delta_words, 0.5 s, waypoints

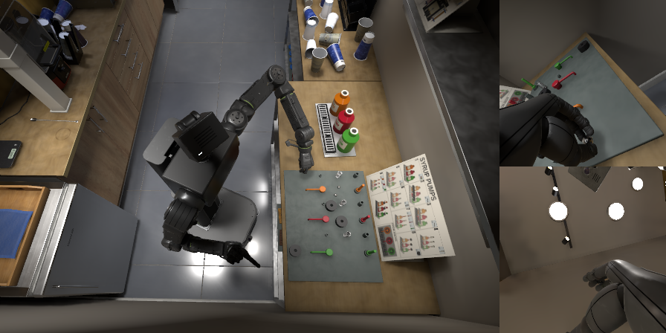R -12 903 76, 65 -57 -50, -51 -82 26, 81, tips 13 -10 103, 18 89 104, 3 90 105, -11 90 102, -24 88 86. L 246 1214 543, 0 100 0, -20 0 98, 9, tips 13 -26 104, 20 -48 105, 6 -49 105, -8 -34 48, -18 -34 43. Base. Camera 1275, -1 91 42, 100 1 0

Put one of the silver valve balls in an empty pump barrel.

Rt500500500i500500500m500500500r500500500l500500500 L right 23 up 22 away 36 ccw 11 close 9t501491497i499503499m499505498r500499499l500499500
